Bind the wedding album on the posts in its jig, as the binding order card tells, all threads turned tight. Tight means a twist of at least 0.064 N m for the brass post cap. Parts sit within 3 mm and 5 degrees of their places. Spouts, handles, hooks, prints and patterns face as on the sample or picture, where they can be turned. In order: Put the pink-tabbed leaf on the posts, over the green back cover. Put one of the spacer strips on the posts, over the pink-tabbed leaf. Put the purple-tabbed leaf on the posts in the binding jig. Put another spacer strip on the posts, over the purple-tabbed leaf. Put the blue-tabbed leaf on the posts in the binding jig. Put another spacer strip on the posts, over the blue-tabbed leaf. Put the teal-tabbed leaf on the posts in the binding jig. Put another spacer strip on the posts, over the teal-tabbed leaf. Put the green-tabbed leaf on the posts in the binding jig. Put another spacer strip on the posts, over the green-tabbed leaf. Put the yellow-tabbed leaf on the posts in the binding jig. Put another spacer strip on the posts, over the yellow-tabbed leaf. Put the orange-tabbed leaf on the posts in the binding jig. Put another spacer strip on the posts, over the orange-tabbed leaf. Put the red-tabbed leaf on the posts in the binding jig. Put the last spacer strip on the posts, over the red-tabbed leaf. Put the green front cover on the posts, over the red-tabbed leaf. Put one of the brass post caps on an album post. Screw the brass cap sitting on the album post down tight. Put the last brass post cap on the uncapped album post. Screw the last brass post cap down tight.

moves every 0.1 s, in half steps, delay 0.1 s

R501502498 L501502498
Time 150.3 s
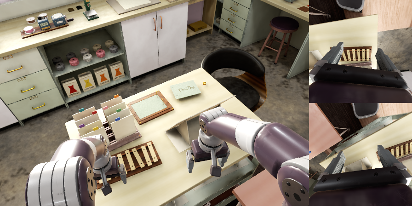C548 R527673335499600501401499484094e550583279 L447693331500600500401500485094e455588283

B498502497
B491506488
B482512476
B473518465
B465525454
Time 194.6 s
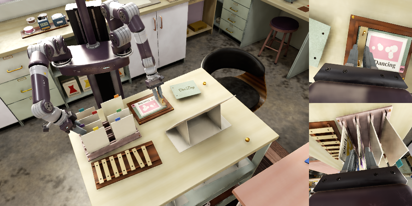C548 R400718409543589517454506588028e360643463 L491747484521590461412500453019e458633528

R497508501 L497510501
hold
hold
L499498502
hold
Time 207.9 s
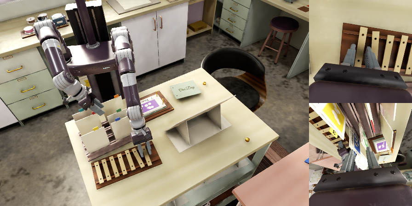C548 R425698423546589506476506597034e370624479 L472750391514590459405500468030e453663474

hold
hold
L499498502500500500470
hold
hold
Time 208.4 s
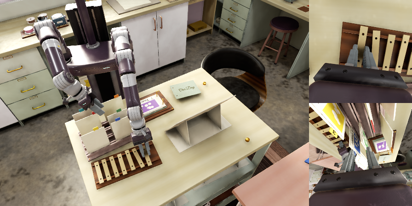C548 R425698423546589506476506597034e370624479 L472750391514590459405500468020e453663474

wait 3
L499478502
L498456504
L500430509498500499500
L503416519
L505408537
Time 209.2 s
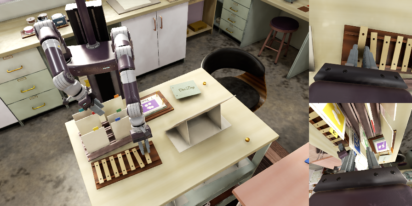C548 R425699423546589506476506597034e370624479 L472743392514590458405500468019e452657475

L508412556501502498500
L512424576502502496500
L516440588500502496500
L518464598500502496500
L519494600501502494500
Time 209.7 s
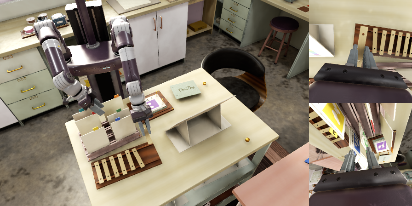C548 R425699423546589506476506597034e370624479 L475722407516589457405502469019e453633488

L518528593502500490500
L514556581502498490500
L508570565504496491500
L505570553505494494500
L503546543504496495500
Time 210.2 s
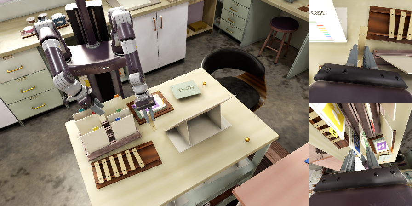C548 R425699423546589506476506597034e370624478 L479731429522588457405509469019e453629499

L503524538
L500506524
L500502511
hold
hold
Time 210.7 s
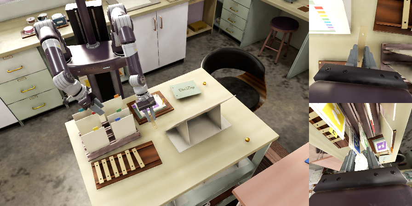C548 R425698423546589506476506597034e370624478 L480738436524588460406511467019e453634502

hold
hold
B502497505
B507489518
B515477537
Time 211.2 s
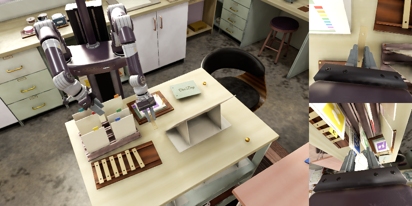C548 R425698423546589506476506597034e370624478 L480738436524588460406511467019e453634502

B522468553
B526463561
L495498498 B525463559
B521468551
B514479535
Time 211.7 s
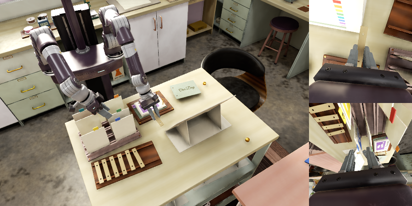C548 R435699417544589514459506591034e371624462 L487738440531588465414511451019e448634501

B507491517
hold
hold
hold
hold
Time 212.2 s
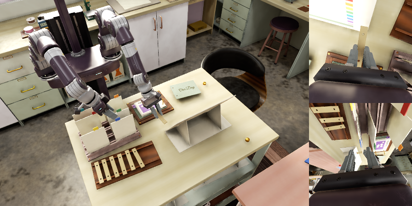C548 R439698417543589517453506588034e373623457 L490738443533588467417511445019e447634500

hold
hold
hold
hold
R497506503500500500494 L496494518
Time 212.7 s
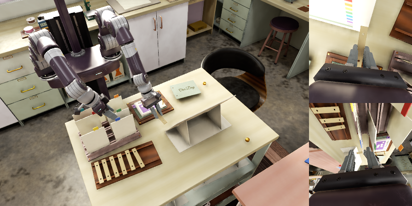C548 R439699417543589517453506588034e373624457 L490738442533588467417511445019e447634500

R495516502 L491490535499502502500
R492524503 L484484554498504504500
R494522504 L480480570499504506500
R497514503 L479476582499504506500
R497504501 L480478590499506506500
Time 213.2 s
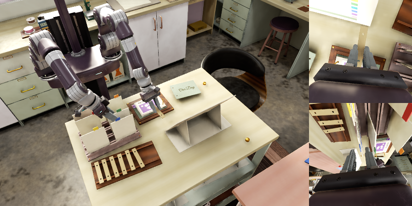C548 R438703417543589517453506588028e373625456 L487734454530589465415508447019e445627510

L486484595499508508500
L495490594500508509500
L504498585500506509500
L507506573499506506500
L505516548
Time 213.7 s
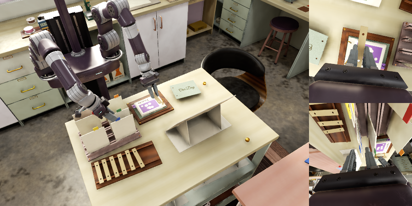C548 R438704417543589517453506588028e373625456 L485731475523590462412502452019e448618519

L501520527
L500514511500500500500
hold
hold
hold
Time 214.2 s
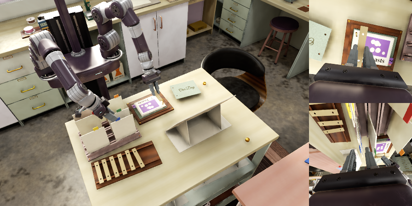C548 R438704417543589517453506588028e373625456 L486735482520590461411500454019e451620521

hold
R497502501 L503498503
R497506501 L506498505
R497510501 L508500506
R499510502 L508498506
R499510502 L510498507500500500500
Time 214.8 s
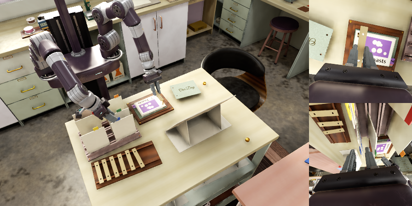C548 R438705417543589517453506588028e374626456 L488735483520590461411500454019e453620521

R497510501 L508498506
R497510501 L508500506
R497510501 L506502505
R497510501 L503506503
R497508501 L499508502
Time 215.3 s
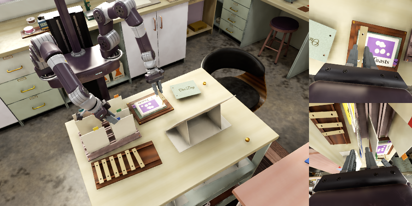C548 R439709417543589517453506588028e374627455 L491736484520590461411500454019e455621522

R498508499 L499508502
R498508499 L497508501
R497510501 L497508501
R497510501 L497510501
R497510501 L497510501
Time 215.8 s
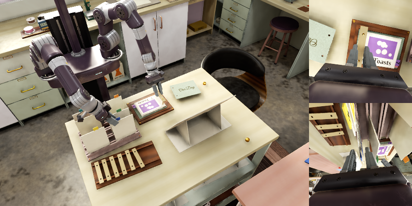C548 R439712417543589517453506588028e375629454 L491739484520590461411500454019e456624521

R497508501 L497510501
R497508501 L497510501
R497510501 L497510501
R497510501 L497510501
R497510501 L497508501
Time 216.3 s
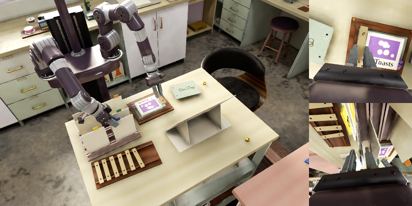C548 R439714416543589517453506588028e375630453 L491742484520590461411500454019e457626521

R498508499 L497508501
R498508499 L497510503
R497508501 L497510503
R497510501 L497508501
R497510501 L497510501
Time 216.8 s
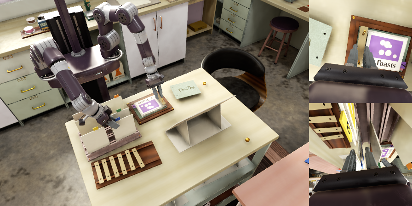C548 R439718416543589517453506588028e376631452 L491745484520590461411500454019e457629521

R497508501 L497508501
L497504501
hold
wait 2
R497498501500502500472 L497500501500500500511
hold
